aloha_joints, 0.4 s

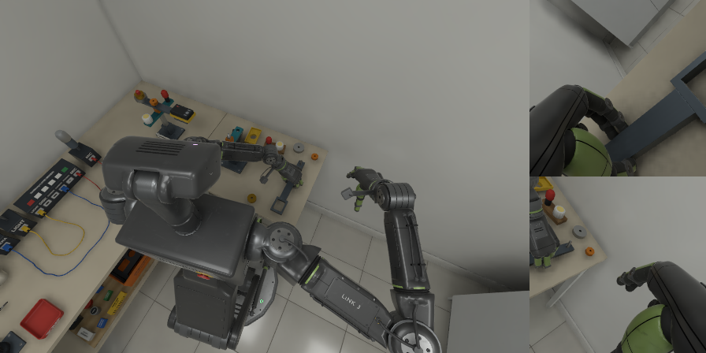R joints 86 115 -68 130 102 -66 3, 300 -411 305, 0 0 -100, 97 26 0, 96, tips 15 -12 123, 23 106 124, 6 106 125, -10 40 66, -21 39 60. L joints 65 -4 -94 65 82 -42 -40, 425 -200 16, 17 -4 -98, 20 98 0, 27, tips 15 -23 124, 24 -64 125, 6 -65 125, -10 -40 65, -22 -39 58. Torso joints 457. Base. Camera -96 -225 1017, 46 14 -88, 27 -96 -1
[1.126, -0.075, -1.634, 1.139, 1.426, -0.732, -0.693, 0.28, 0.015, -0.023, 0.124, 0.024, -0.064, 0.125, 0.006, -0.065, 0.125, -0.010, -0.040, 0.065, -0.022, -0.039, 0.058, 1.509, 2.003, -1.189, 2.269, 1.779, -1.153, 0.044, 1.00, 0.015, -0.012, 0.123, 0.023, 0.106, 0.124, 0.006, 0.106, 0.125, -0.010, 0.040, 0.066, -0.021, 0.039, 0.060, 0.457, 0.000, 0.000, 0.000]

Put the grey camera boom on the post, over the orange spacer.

[1.147, -0.050, -1.629, 1.190, 1.388, -0.752, -0.615, 0.11, 0.020, -0.064, 0.107, 0.021, -0.042, 0.117, 0.005, -0.046, 0.116, -0.010, -0.040, 0.061, -0.021, -0.040, 0.054, 1.510, 2.002, -1.186, 2.270, 1.780, -1.156, 0.045, 1.00, 0.015, -0.012, 0.123, 0.023, 0.106, 0.124, 0.006, 0.106, 0.125, -0.010, 0.040, 0.066, -0.021, 0.039, 0.060, 0.456, 0.000, 0.000, 0.000]
